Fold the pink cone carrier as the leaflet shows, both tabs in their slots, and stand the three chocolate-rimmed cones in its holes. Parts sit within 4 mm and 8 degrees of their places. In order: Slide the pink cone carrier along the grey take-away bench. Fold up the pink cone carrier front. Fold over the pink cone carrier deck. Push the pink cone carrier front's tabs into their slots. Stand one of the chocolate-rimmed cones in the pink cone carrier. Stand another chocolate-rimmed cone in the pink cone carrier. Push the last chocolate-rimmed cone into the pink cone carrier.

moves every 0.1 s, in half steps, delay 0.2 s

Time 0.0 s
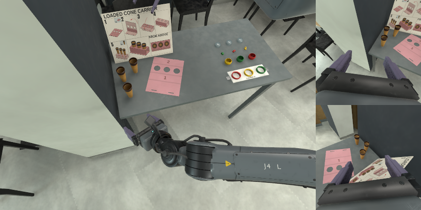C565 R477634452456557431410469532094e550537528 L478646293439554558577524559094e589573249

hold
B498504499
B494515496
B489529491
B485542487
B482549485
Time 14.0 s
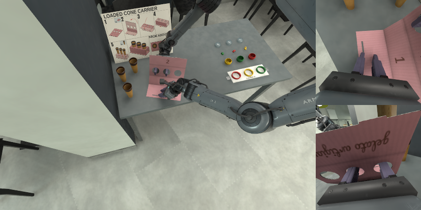C565 R501692385485500401401500515057e559616439 L502712363448582525542500591024e577618289

R500498500500500500463
R500498502
hold
hold
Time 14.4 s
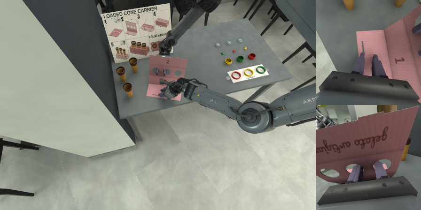C565 R501692385485500401401500515035e559616440 L502712363448582525543499591024e577618289

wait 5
R501498504
hold
hold
R500502498508500499500
R499504494518500497500 L503510495
R498504490526500495500 L505500495
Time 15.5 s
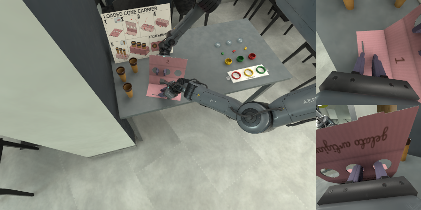C565 R501692385485500401401500515034e559616440 L502712363448581526542499591024e577618289

R498502486531500494500 L509482492498498498476
R499502484535500494500 L514452485498496500500
R499504484535500494500e488456547 L518428478e517498434
R499506482533500494500 L528416466
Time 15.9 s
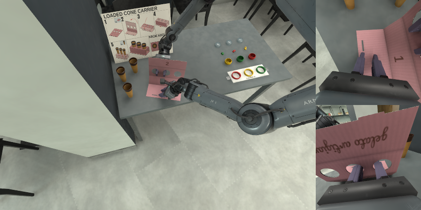C565 R501692383485518403401500515034e561611453 L503710363448582524542499591024e577618287

R499506482534500496500 L534412463
R499508484535500494500 L536416461
R498506486535500494500 L538424461
R499508486536498496500 L539436458
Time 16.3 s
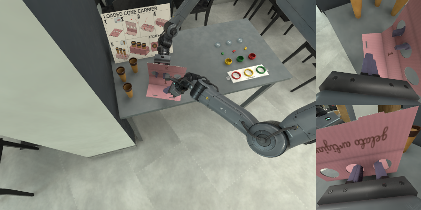C565 R500693379486543411401500516034e558602461 L509692356447582523541500591000e581617270

R499510486535498494500 L537448459
R498510486535500494500 L529464468
R498510488535500494500 L519480480
R499512492535500494500 L511492492
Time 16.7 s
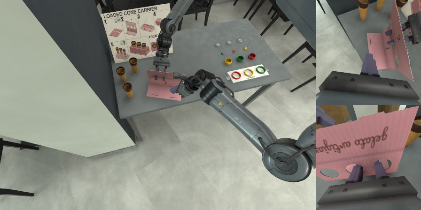C565 R500695376489565425401500515034e553597462 L517678347447582523541500591000e587614256

R501512492535500494500 L504498497
R501512492535500494500
R501514492535500494500 L500500500
R501514494535500494500
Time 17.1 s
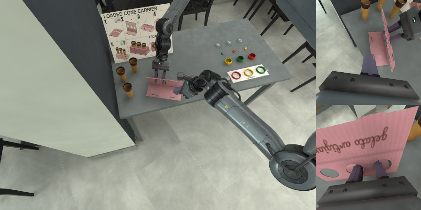C565 R500697374492583445401500516034e546595457 L520675345447582523541500591000e589614253

R501514496535498494500
R501516496535498494500 L500510500
R501516496535500494500 L500520498
R501514496534500496500 L501532496e507506503
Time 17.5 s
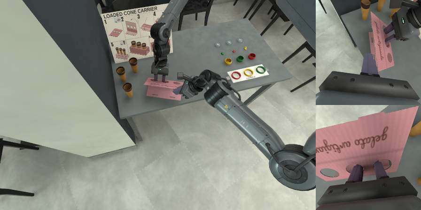C565 R499699372496595469401500515034e539594446 L519675345447582523541500591000e589614253

R502514498534500496500 L503544493e507506505
R500516500535500494500 L503546495
R500514500533500494500 L499542494
R502512500528500497500 L499538496
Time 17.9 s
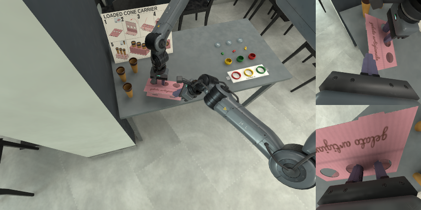C565 R499702372500600495401500516034e533594429 L520682344448582523541500591000e589614254

R502508502520500498500 L502534498
R502506500510500498500 L502532498
L502534498
L500534500
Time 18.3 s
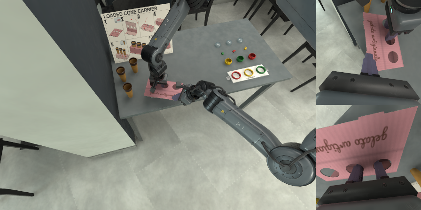C565 R499704372503599516401501516034e532594410 L519691343447582523541500591000e589615255

L501536504
L504536509
L505536515
L505534526
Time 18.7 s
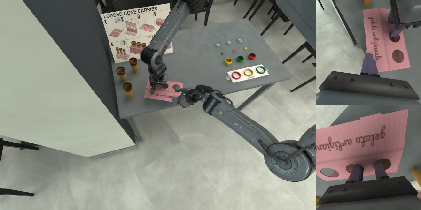C565 R499704372504598518401501516034e532594408 L519698343447582523541500591000e589616258

R500498498 L504530532
L504522534
L504514534
L505508528502500500500
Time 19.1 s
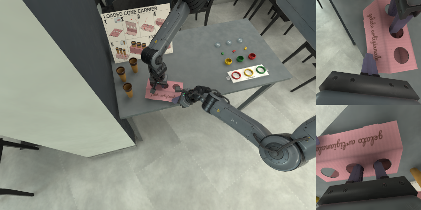C565 R499704372503598518401501515034e532594408 L520706347448582523541500591000e588619264

L502502522
L501500518
L501498514
hold
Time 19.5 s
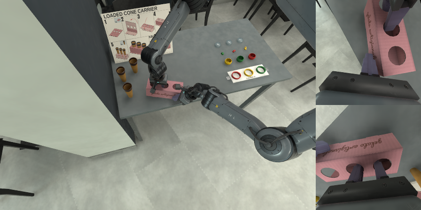C565 R499704372504598518401501515034e532594409 L521708352448582523541500591000e587620269

hold
hold
R500504498
R500506498
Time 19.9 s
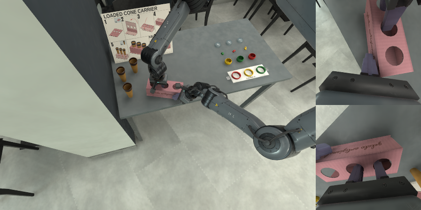C565 R499704372504598518401501515034e532594409 L521708354448582523540500591000e587621270

R500506500 L499496506
R501504504 L500494510
R501502506 L500494512
R501502506 L500494512
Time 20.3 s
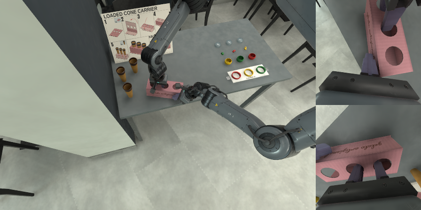C565 R499705372504598517401501515034e532594409 L521709354448582523540500591000e587621270

hold
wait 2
R500504498
hold
R500504502 L499496508
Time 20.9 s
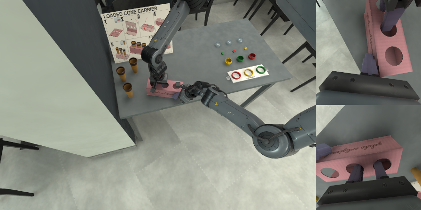C565 R500705373504598517401501515034e532594410 L522708355448582523540500591000e587621271

R501504504 L500496510
R501504506 L500494512
R501504506 L500494510
R501504504
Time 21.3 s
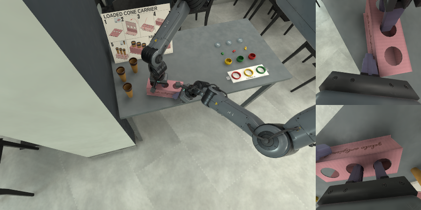C565 R500705374504598518401501515034e532594410 L522709356448582523540500591000e587621272

hold
L501496504
hold
hold
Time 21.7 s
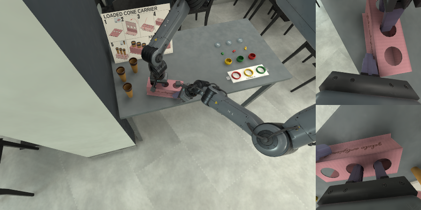C565 R500705375504598517401501515034e532594411 L522708356448582523540500591000e587621272

R500504500498502502500 L501494504502498500500
L501494506
hold
L499496506
R500504500502502500500 L499498506
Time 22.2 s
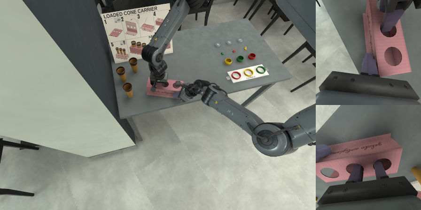C565 R500705375503598517401501515034e532594412 L522708357448582522539500592000e587621272

R500504500504502499500 L499500506
R500506500506502499500 L501500504
R502506500506502499500 L501500504
R502506500506504499500 L501500504
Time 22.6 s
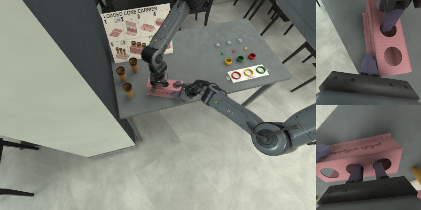C565 R500705375504598519401501514034e532594410 L522709357448582523539500592000e587621273

R502506502506504501500 L501502504
R502506502506502501500
hold
hold
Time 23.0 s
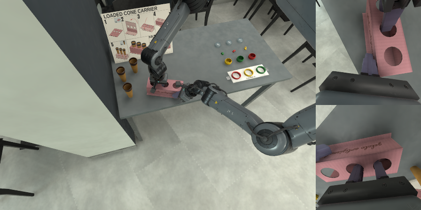C565 R500705375504598522401501514034e532594408 L522709357447582523539500592000e587621273

R502504500498504502500 L501500504500500500500
R502502500494504501500 L501498504
R500500498494502501500 L501498506
R499500496496502501500
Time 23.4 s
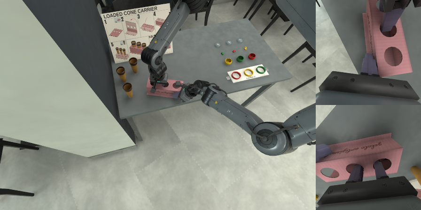C565 R500705375504598521401501515034e532595408 L522709357447582523539500592000e587621273

R499502496500502500500 L501500504500500500500
R501502496504502499500 L501504504
R502502498506502499500 L501504504
R502502498506502499500 L501504504
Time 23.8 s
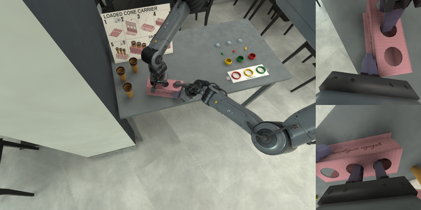C565 R500705375504598522401501514034e532595408 L522709357447582522539500592000e587621274

R502504498506504499500 L501506504
hold
R502506500504502501500
hold
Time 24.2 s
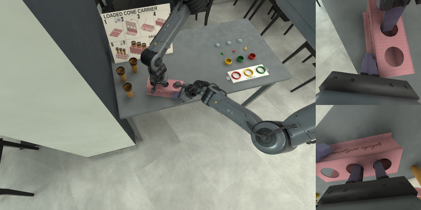C565 R500705375505597524401501515034e533595405 L521710357447582523539500592000e587621274

hold
R502500500500500500500
hold
hold
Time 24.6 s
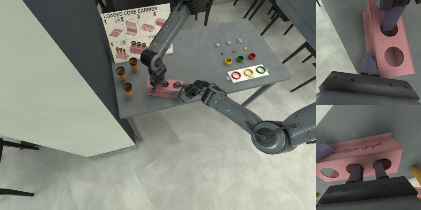C565 R500705375505597524401501514034e533595405 L521710357447582523539500592000e587622274

hold
R500500500500500500500
hold
hold
hold
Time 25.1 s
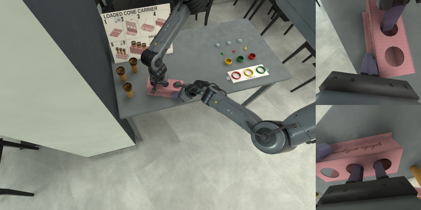C565 R500705375504597525401501513034e533594405 L522710358447582523539500592000e587622274

hold
R500500500500502500524 L499498496
L498492490
L496482478
L497472472
R500502498502502500500 L501460469
